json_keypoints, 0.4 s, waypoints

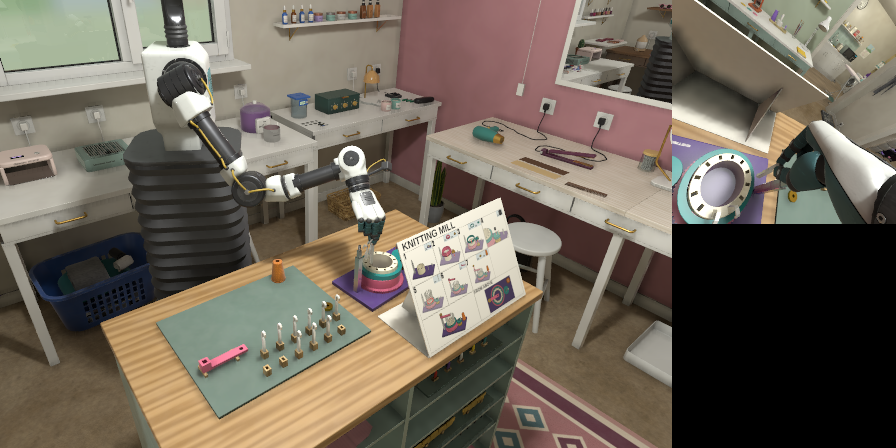R 504 -448 988, 2 -3 -100, 28 -96 3, 0, tips 15 39 125, 16 54 126, 6 45 63, -10 42 56, -22 42 51. Base. Camera 224 -1509 1672, 14 85 -51, 99 -15 2
{"arm": {"points": [501.6, -444.0, 1108.1, 501.0, -438.0, 987.8, 506.7, -457.1, 988.5], "thumb": [15.2, 38.8, 124.8], "index": [16.5, 53.8, 126.0], "middle": [6.4, 45.2, 62.8], "ring": [-10.0, 41.9, 56.2], "little": [-21.7, 41.7, 50.7]}, "base": [0.0, 0.0, 0.000]}

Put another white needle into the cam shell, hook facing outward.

{"arm": {"points": [497.1, -407.8, 1100.1, 496.8, -402.2, 979.8, 497.3, -422.1, 980.5], "thumb": [16.2, 48.8, 121.5], "index": [18.0, 43.8, 122.6], "middle": [6.4, 45.2, 62.7], "ring": [-9.6, 40.7, 57.6], "little": [-21.2, 41.2, 51.5]}, "base": [-0.7, -0.2, -0.001]}
